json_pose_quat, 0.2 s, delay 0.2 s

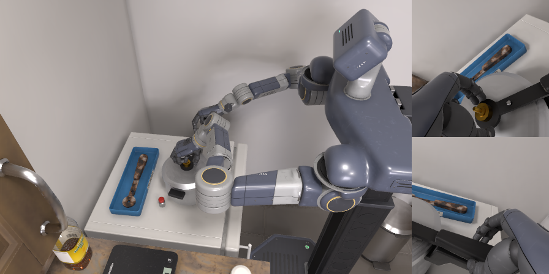R 497 -223 1005, 22 32 -92, 97 -19 17, 28, tips 16 24 124, 24 66 126, 7 67 125, -10 43 56, -22 42 51. L 523 -46 1013, 0 0 -100, -100 2 0, 44, tips 15 -18 125, 23 -76 126, 6 -76 125, -10 -40 65, -22 -40 59. Base. Camera 312 736 1894, 13 -72 -68, -99 -15 -2
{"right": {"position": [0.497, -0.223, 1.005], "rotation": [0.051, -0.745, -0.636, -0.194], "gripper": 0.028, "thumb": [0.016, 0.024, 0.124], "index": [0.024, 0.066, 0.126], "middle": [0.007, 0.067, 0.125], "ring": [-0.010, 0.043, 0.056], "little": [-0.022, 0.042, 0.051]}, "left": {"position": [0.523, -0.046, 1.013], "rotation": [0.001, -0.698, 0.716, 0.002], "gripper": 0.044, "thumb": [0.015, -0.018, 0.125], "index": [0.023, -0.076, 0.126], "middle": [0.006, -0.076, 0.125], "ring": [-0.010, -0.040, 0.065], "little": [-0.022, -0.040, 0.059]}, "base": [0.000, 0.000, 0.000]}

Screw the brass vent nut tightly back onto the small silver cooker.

{"right": {"position": [0.496, -0.225, 1.005], "rotation": [0.050, -0.745, -0.636, -0.194], "gripper": 0.013, "thumb": [0.016, 0.049, 0.116], "index": [0.022, 0.055, 0.122], "middle": [0.006, 0.055, 0.121], "ring": [-0.010, 0.044, 0.055]}, "left": {"position": [0.522, -0.049, 1.012], "middle": [0.006, -0.077, 0.125], "little": [-0.021, -0.039, 0.059]}}
